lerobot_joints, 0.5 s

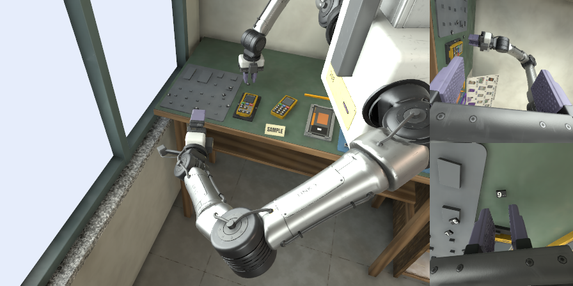R joints 22 94 -74 119 62 -44 -58, 236 -497 907, 0 0 -100, -99 -11 0, 23. L joints 67 25 -105 93 20 31 132, 445 -82 1045, -12 -99 0, 0 0 100, 94. Torso joints 468. Base. Camera 433 661 1787, -3 -67 -74, -100 4 1
{"right_j1.pos": 21.8, "right_j2.pos": 93.9, "right_j3.pos": -74.2, "right_j4.pos": 119.3, "right_j5.pos": 61.6, "right_j6.pos": -43.6, "right_j7.pos": -58.0, "right_grip.pos": 24, "left_j1.pos": 67.2, "left_j2.pos": 25.4, "left_j3.pos": -105.2, "left_j4.pos": 92.5, "left_j5.pos": 19.5, "left_j6.pos": 31.4, "left_j7.pos": 132.3, "left_grip.pos": 100, "t1.pos": 468.1, "forward.pos": 0.0, "left.pos": 0.0, "turn_left.pos": 0.0}

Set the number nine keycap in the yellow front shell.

{"right_j1.pos": 21.1, "right_j2.pos": 93.2, "right_j3.pos": -74.9, "right_j4.pos": 116.1, "right_j5.pos": 62.7, "right_j6.pos": -41.4, "right_j7.pos": -54.8, "right_grip.pos": 24, "left_j1.pos": 67.2, "left_j2.pos": 25.4, "left_j3.pos": -105.2, "left_j4.pos": 92.5, "left_j5.pos": 19.5, "left_j6.pos": 31.4, "left_j7.pos": 132.3, "left_grip.pos": 100, "t1.pos": 468.1, "forward.pos": -0.1, "left.pos": -0.2, "turn_left.pos": 0.0}
